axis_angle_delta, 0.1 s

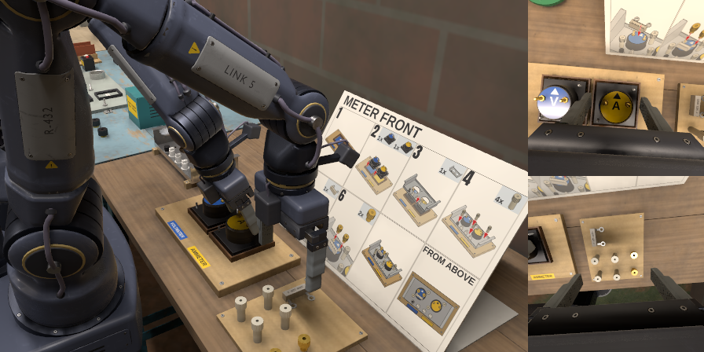R 336 -316 149, 0 0 -100, 0 -100 0, 110. L 387 -92 75, 38 0 -93, 0 -100 0, 78. Base. Camera 15 -777 595, 45 74 -49, 85 -52 0

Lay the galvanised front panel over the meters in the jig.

right position: 0.7 3.0 -0.3; rotation: -0.99 0.04 0.12 0.4; gripper: 7.3
left position: 0.2 1.9 3.9; rotation: 0.04 1.00 -0.09 0.5; gripper: 5.1
base: 0.0 0.0 0.0
